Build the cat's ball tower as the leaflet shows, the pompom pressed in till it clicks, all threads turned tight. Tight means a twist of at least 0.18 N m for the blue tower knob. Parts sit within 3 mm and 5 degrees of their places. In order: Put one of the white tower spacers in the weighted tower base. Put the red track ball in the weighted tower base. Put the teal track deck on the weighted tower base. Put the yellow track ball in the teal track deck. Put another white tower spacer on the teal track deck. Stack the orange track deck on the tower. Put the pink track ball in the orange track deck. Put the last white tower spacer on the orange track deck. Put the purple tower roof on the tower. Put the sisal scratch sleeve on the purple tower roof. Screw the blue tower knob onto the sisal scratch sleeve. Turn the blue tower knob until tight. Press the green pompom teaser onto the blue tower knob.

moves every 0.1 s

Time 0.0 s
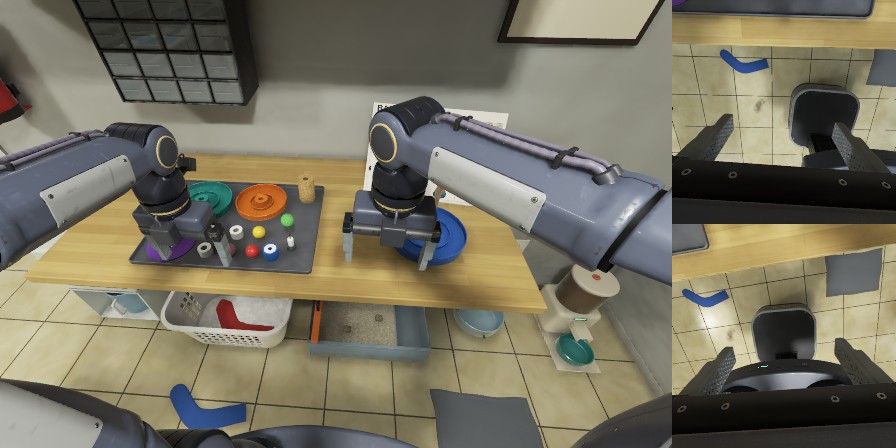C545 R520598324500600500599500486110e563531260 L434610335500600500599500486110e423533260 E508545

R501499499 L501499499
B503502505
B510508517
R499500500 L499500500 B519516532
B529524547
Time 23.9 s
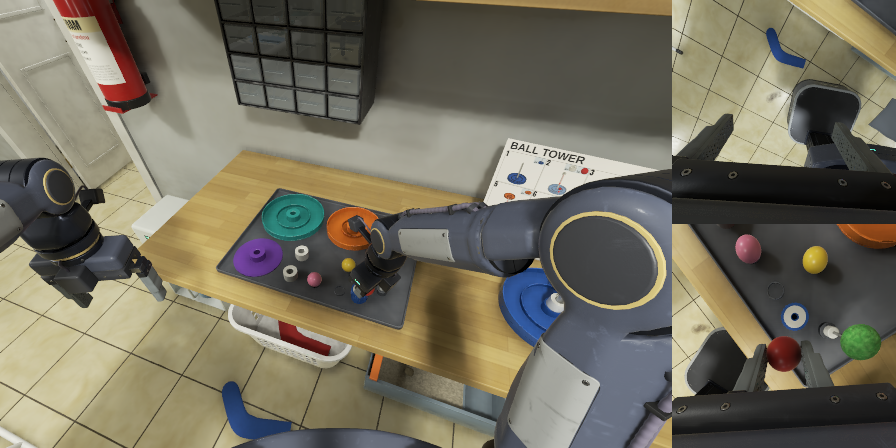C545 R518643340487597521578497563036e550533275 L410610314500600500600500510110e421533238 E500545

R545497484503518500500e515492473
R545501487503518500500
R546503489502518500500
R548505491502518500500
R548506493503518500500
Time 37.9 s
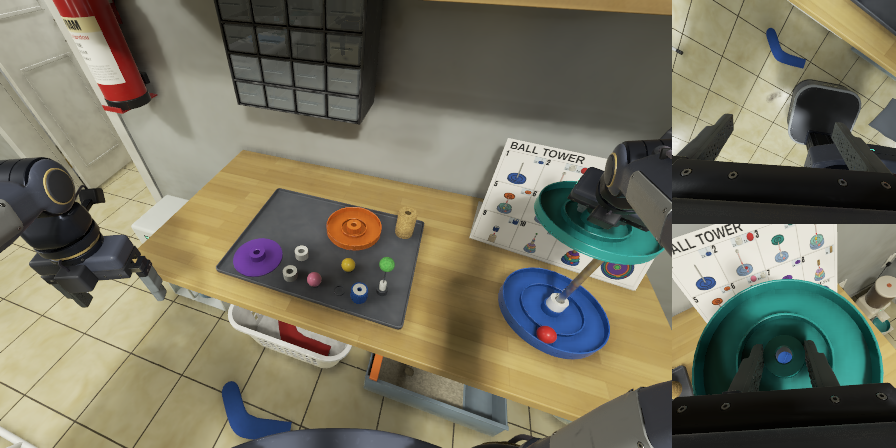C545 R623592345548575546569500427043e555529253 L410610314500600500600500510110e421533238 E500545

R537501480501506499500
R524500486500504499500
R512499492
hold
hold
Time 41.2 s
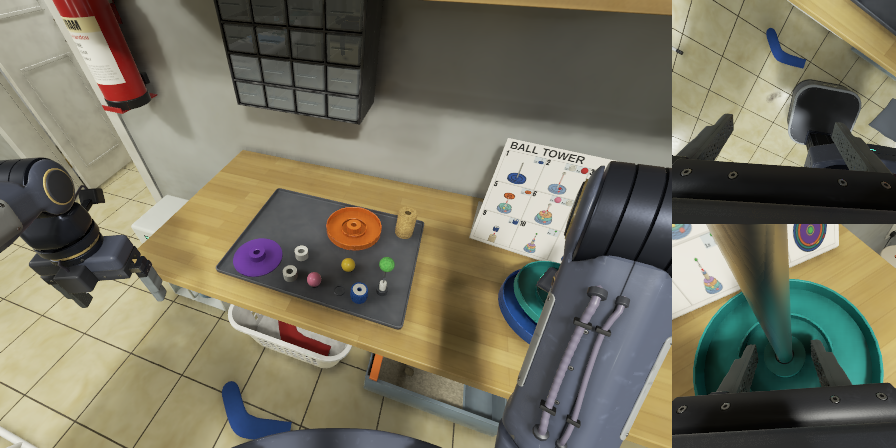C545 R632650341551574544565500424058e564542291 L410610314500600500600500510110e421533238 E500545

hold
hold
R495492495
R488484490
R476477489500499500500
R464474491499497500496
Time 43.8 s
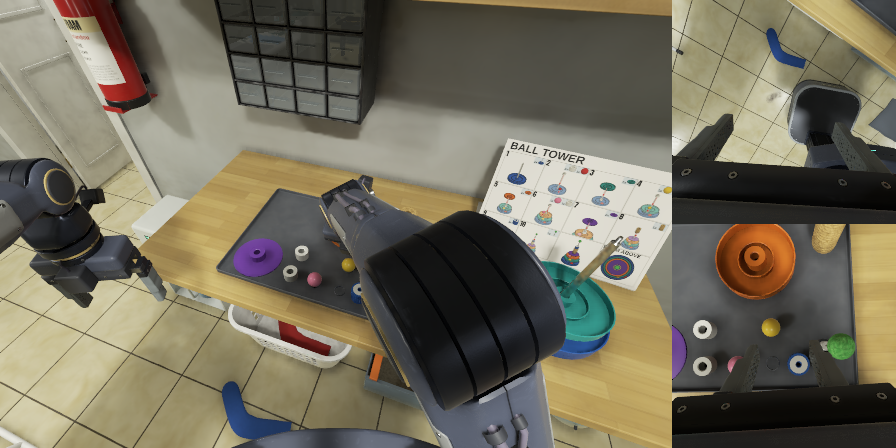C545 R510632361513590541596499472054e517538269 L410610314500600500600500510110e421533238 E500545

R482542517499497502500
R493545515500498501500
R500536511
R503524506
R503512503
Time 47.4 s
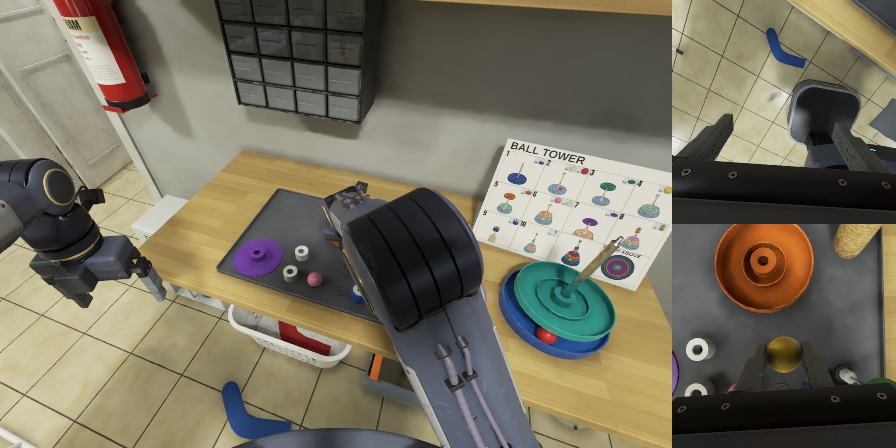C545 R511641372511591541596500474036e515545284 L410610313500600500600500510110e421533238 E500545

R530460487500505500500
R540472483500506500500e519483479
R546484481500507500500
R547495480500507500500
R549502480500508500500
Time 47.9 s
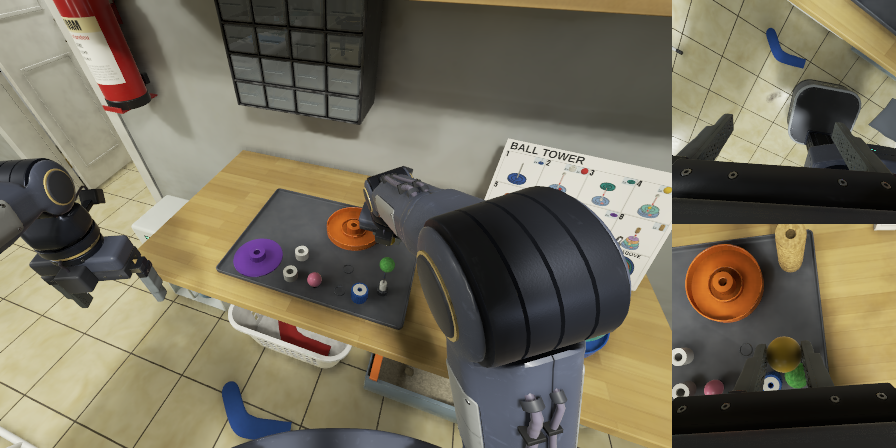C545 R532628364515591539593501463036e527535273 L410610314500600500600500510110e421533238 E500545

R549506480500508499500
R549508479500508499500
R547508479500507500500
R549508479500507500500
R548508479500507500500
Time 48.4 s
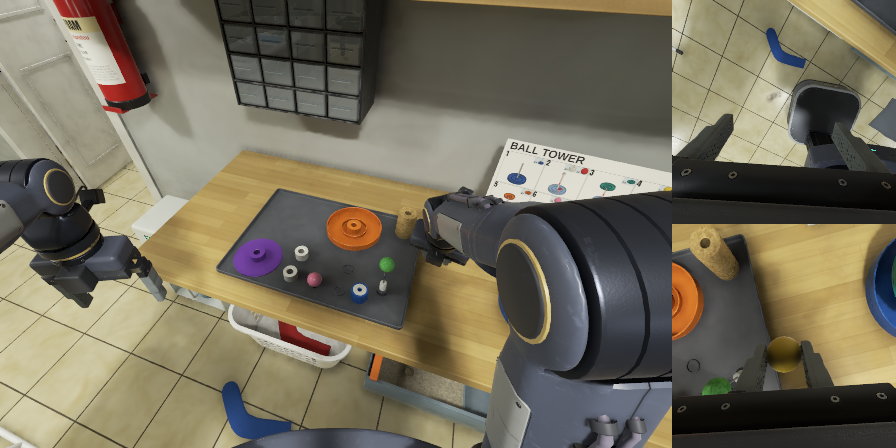C545 R558632353521591537587501450036e538532269 L410610314500600500600500510110e421533238 E500545

R549508479500508499500
R549508479500508500500
R548508479500507500500
R549509478500507500500
R547508479500507499500
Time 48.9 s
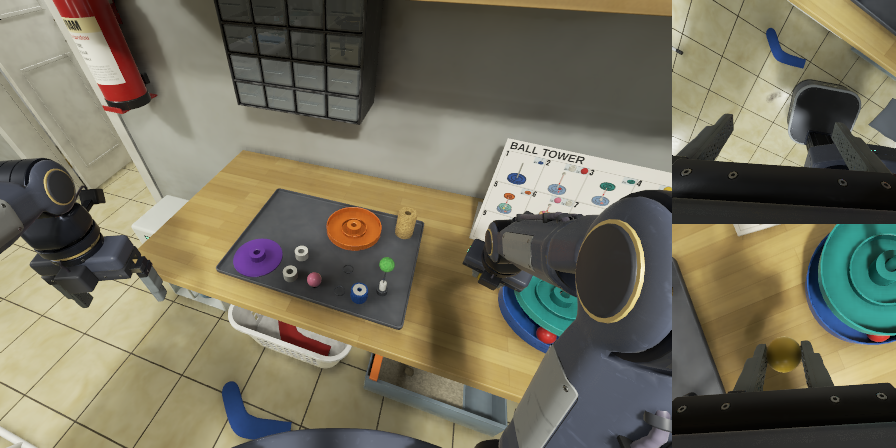C545 R585637341525591534579501439036e549531268 L410610314500600500600500510110e421533238 E500545

R548508479500508499500
R548508479500508500500
R547508480500508500500
R545507480500509500500
R534505484500507500500
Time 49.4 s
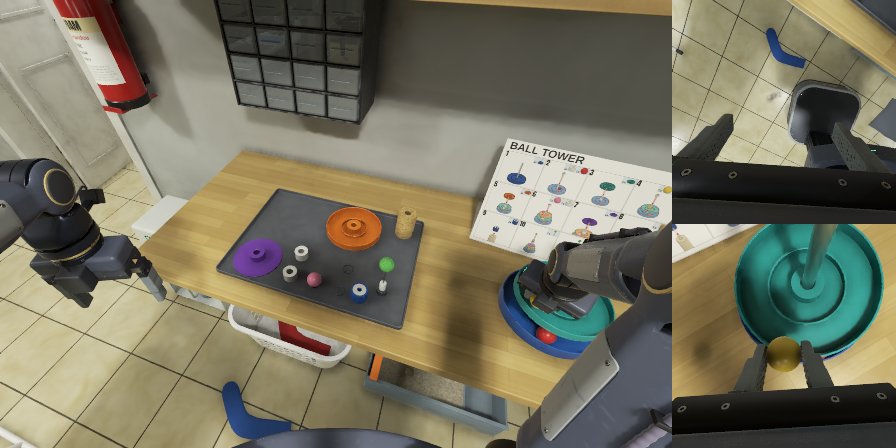C545 R611642330530591529568501427036e562532269 L410610314500600500600500510110e420533238 E500545

R522503490500505499500
R511501495
R503500498500501500500
hold
hold
hold
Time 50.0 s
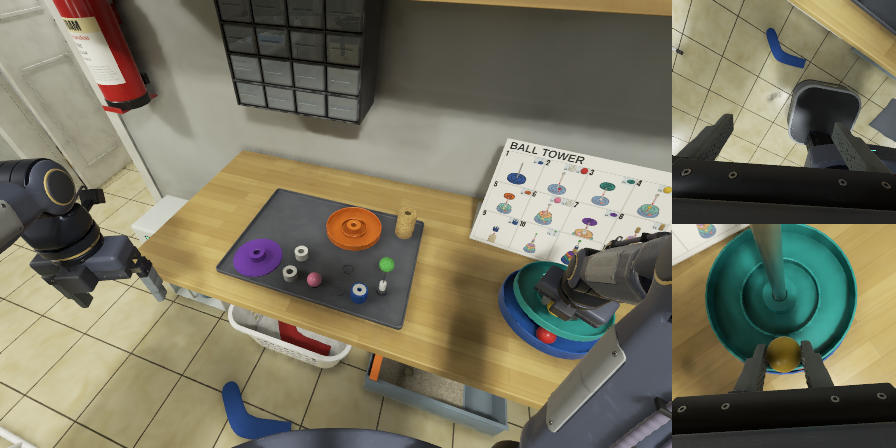C545 R617643328532591527565500424036e564533270 L410610314500600500600500510110e421533238 E500545

hold
R499500499
hold
R499499499
hold
hold
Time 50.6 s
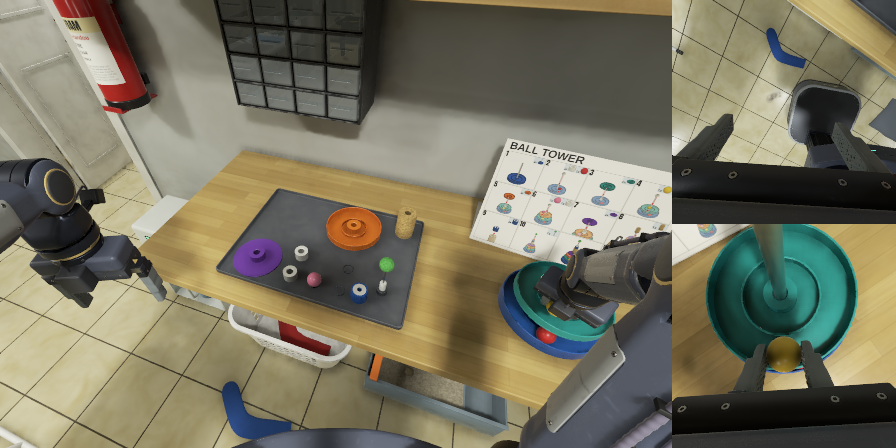C545 R617643328532591527565500424036e564533270 L410610314500600500600500510110e421533238 E500545

R500507499
R500514499
R500516498
R500513499500500500514
R500508499
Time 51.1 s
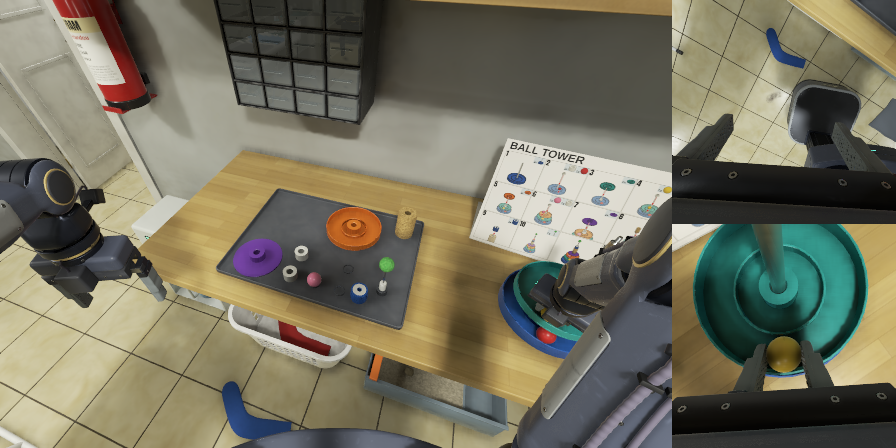C545 R617650328532591527565500424036e565535275 L410610314500600500600500510110e421533238 E500545

hold
hold
hold
hold
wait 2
R497491497
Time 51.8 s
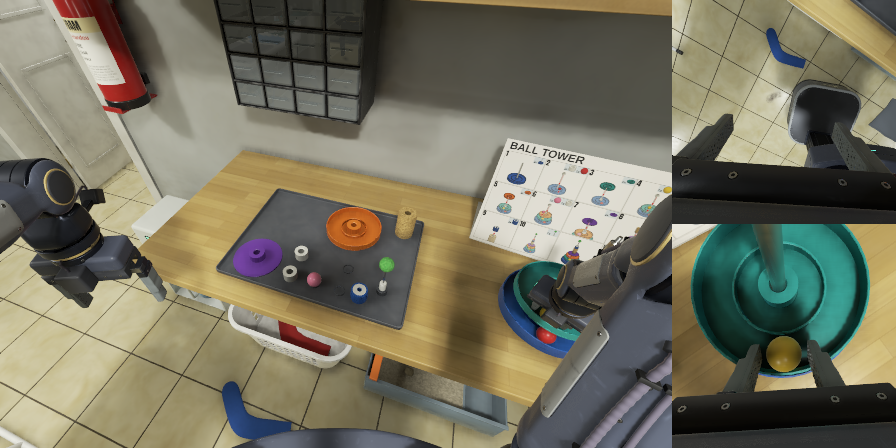C545 R616650327532591527565500424050e566535276 L410610314500600500600500510110e420533238 E500545

R492482494
R484477494501498500500
R477475497501497500500e491490466
R470477502501496499504e491492468
R461484509502494498500
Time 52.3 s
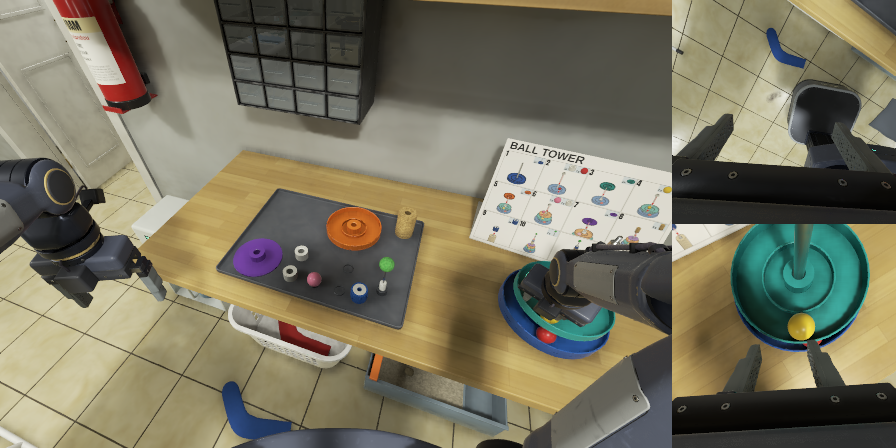C545 R604638327531590531569501428050e560530261 L410610314500600500600500510110e420533238 E500545

R453491515503492499500
R449492517503491499500
R449492517503491499500
R450493517503491499500
R449493517503490499500
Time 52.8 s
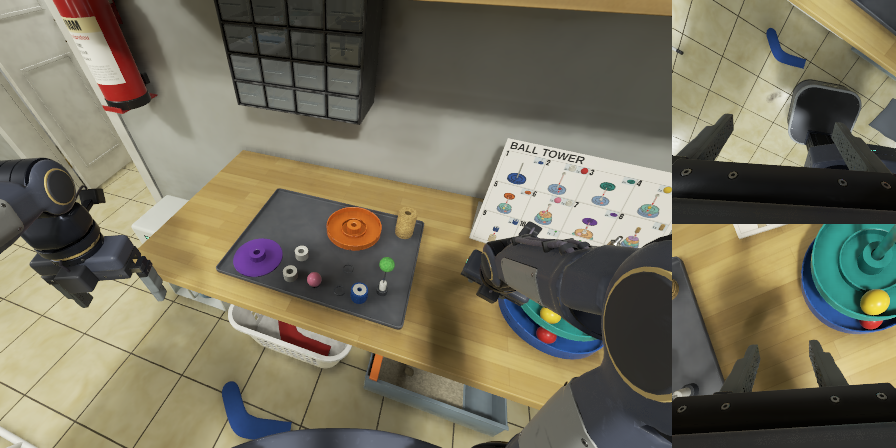C545 R577634337528587541580502440054e546529258 L410610314500600500600500510110e421533238 E500545

R448492517503490499500
R449492517503490499500
R448492517503490499500
R448492517504491499500
R450493516503491499500
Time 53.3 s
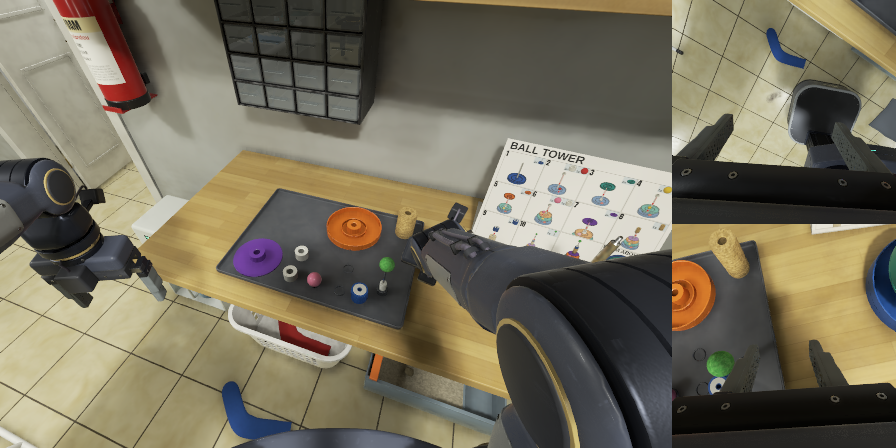C545 R548630347522584550590503456054e532531257 L410610314500600500600500510110e421533238 E500545

R450492517503490499500
R449492517503490499500
R449492517503491500500
R449492517503491499500
R448492517504490499500
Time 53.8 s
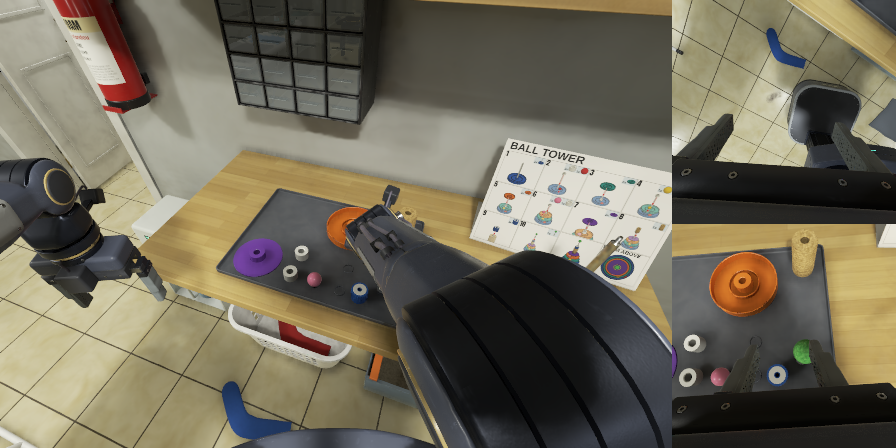C545 R519626357515580558596502472054e520534258 L410610314500600500600500510110e421533238 E500545

R448492516504490499500
R450492516503490499500
R451493516503490499500
R451497518503491500500
R450505519503491500500
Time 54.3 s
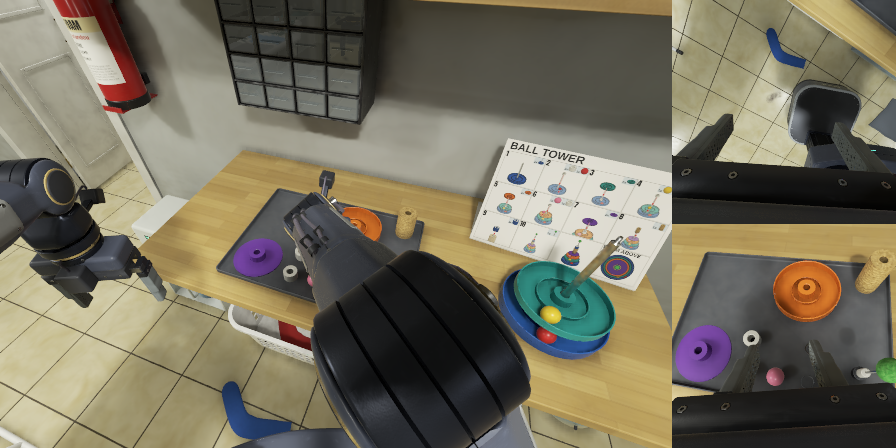C545 R491623367505577564599501490054e510540263 L410610314500600500600500510110e421533238 E500545

R456515521503492499500
R465526521503493499500
R474536521502494500500
R484543519
R493541515501498500500
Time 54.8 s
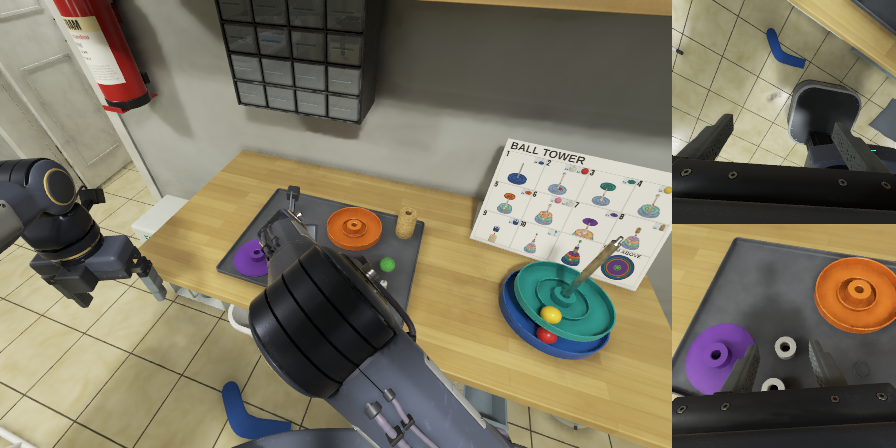C545 R475642378500575566600500500054e496553275 L410610314500600500600500510110e421533238 E500545

R499532510
R502521506
hold
R502501499
hold
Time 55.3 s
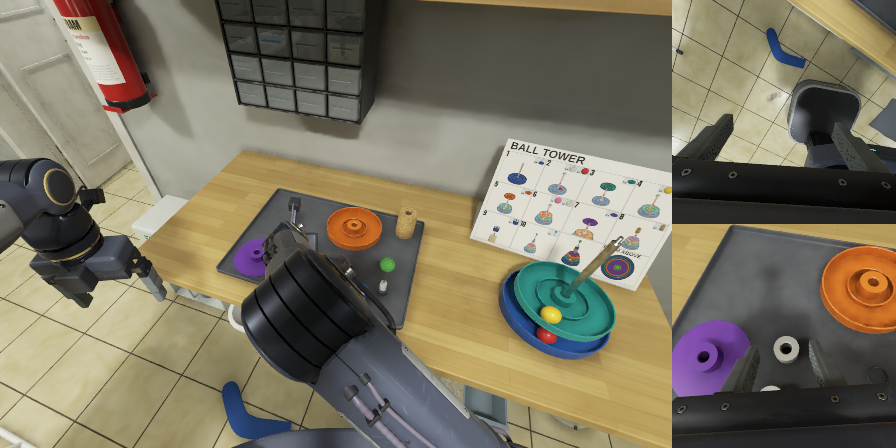C545 R475649380500574567600500501054e493560280 L410610313500600500600500510110e421533238 E500545

hold
hold
hold
R502499500
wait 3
R501506502
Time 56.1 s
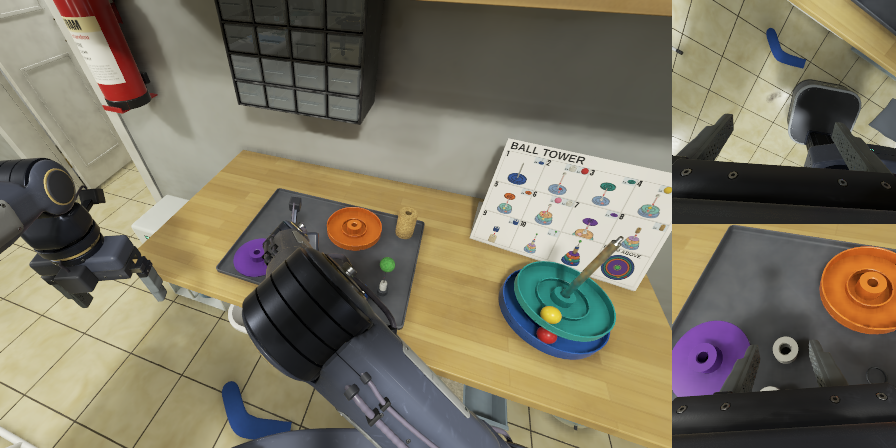C545 R475650381499574567600500501054e493560280 L410610314500600500600500510110e421533238 E500545

R501514506
R501522510
R500525512
R501522508
R501516503500500500460
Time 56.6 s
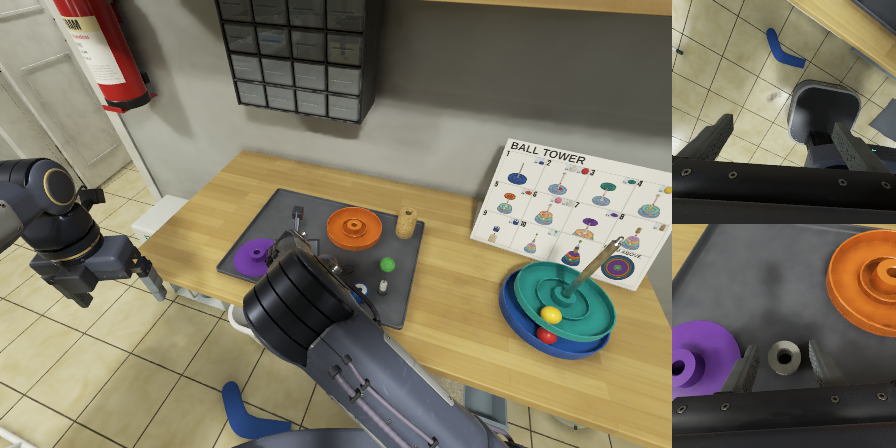C545 R475662386500574567600500501054e490568287 L410610313500600500600500510110e421533238 E500545

R500508500500500500460
R501502499500500501460
R501500499
R501500499501500500460
R501499499501500500490
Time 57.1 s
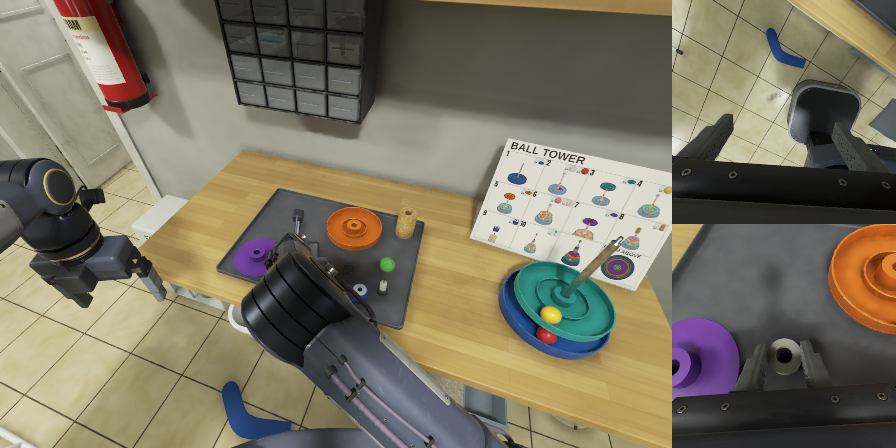C545 R475663386499574567600500501036e489570287 L410610313500600500600500510110e421533238 E500545

R501499499500500500490
R501500499500500500490
hold
hold
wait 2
R501489499
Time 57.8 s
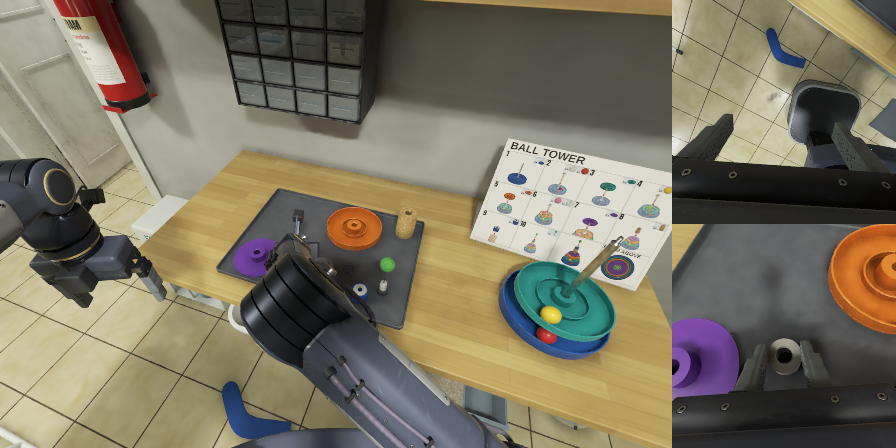C545 R475663386499574567600500501035e489570287 L410610314500600500600500510110e421533238 E500545

R504478498
R515468495500502500500
R527463492500504500500
R539466489500506500500
R548473487500507500500
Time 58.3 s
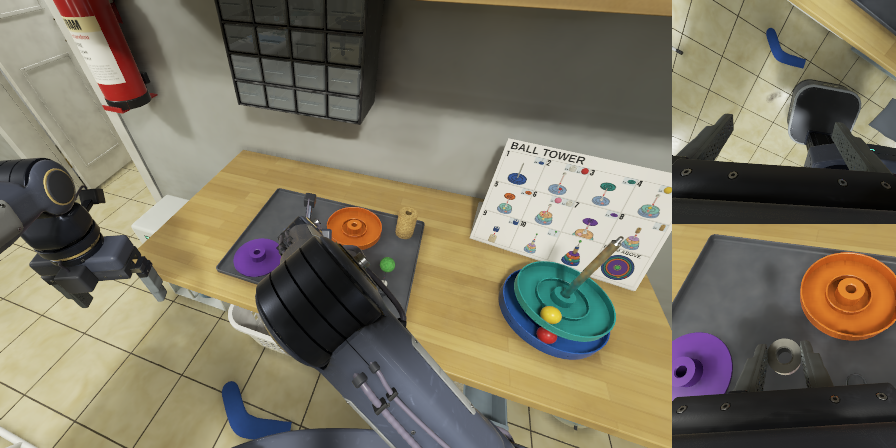C545 R486647383503574567600500495035e497557282 L410610313500600500600500510110e421533238 E500545

R550478486500508500500
R551479485500508500500
R552478485500508500500
R551477485500507499500
R551477485500508499500
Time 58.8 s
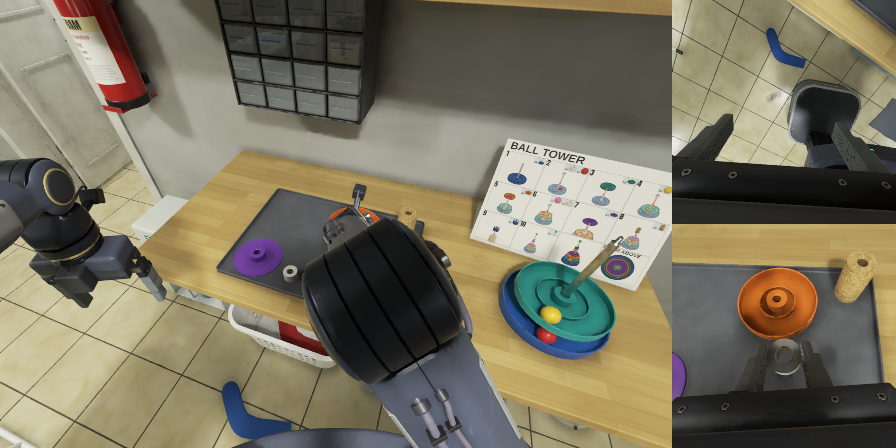C545 R514635375512574566598500481035e508544274 L410610314500600500600500510110e421533238 E500545

R551478485500508500500
R551479486500508500500
R551478486500508500500
R550478485500507500500
R552478484500507500500
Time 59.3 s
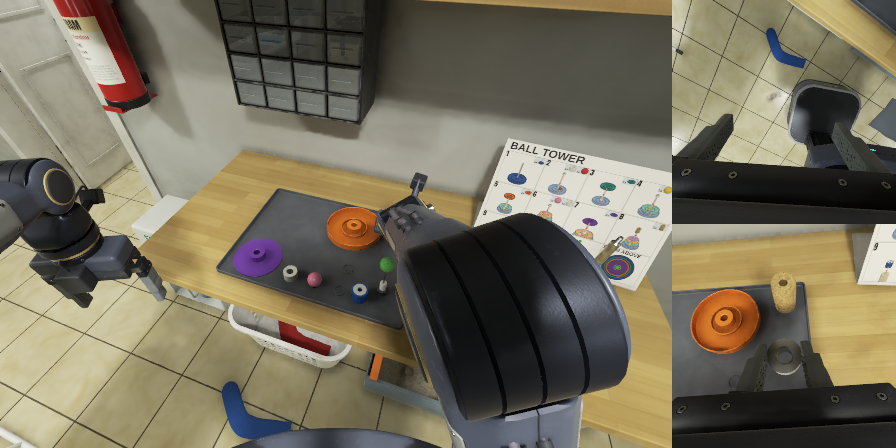C545 R541623367521574564595501468035e523535266 L410610314500600500600500510110e421533238 E500545

R551478485500508499500e529489485
R551477485500508499500e528490484
R551478485500508500500
R551478485500508500500
R551477485500508499500
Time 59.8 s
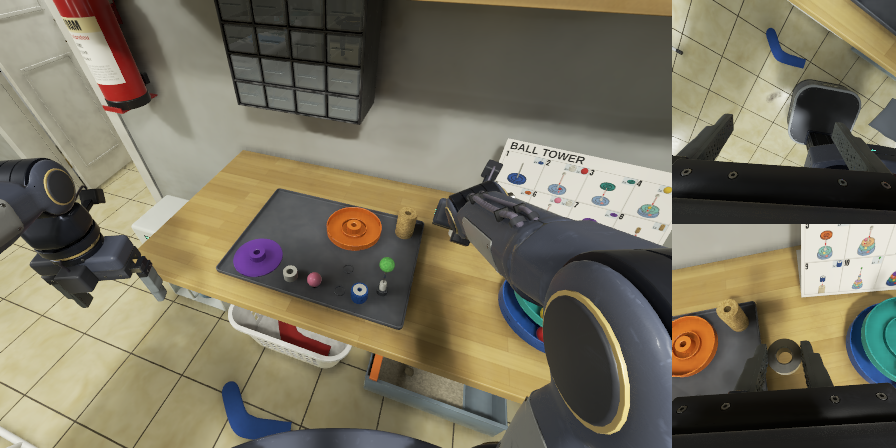C545 R569612359530574560589501454035e539529257 L410610314500600500600500510110e421533238 E500545

R550478485500508499500
R551477484500508500500
R550477485500507500500
R550478485500507499500
R550478485501508499500
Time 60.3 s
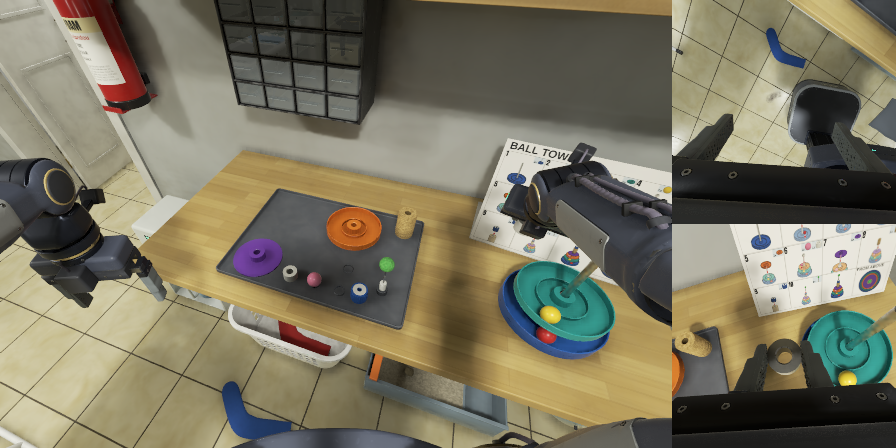C545 R597600351538575555582500443035e552528249 L410610314500600500600500510110e421533238 E500545

R550478485501508500500
R550480484500508500500
R552486483500510499500
R552491484500512499500e514502505
R540498487500511500500e515502505
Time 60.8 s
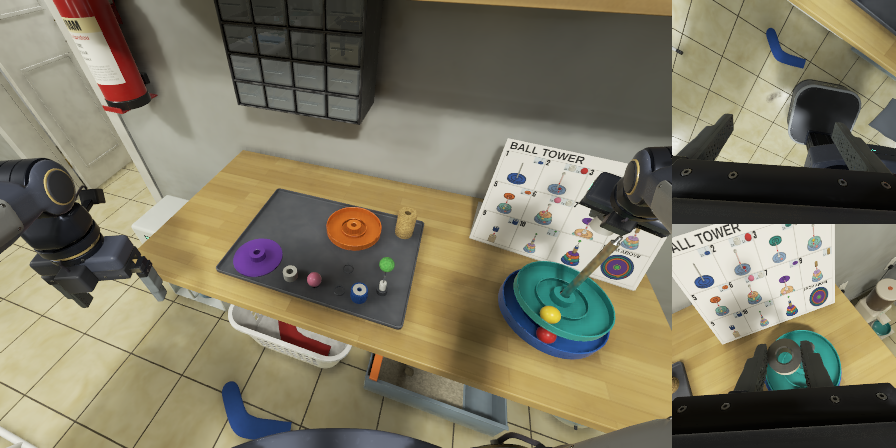C545 R625591342547575547570500429035e560529248 L410610314500600500600500510110e421533238 E500545

R526501491500508500500e510502504
R513500494e504501502
Re501500501
hold
R500500499
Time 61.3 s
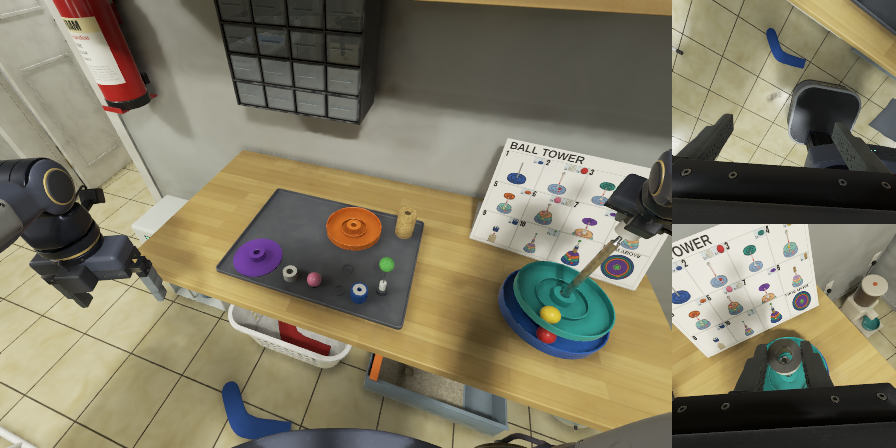C545 R632591340551575543565500424035e563529249 L410610314500600500600500510110e421533238 E500545

R500501500
R500507501
R500513501
R500519500
R500522500
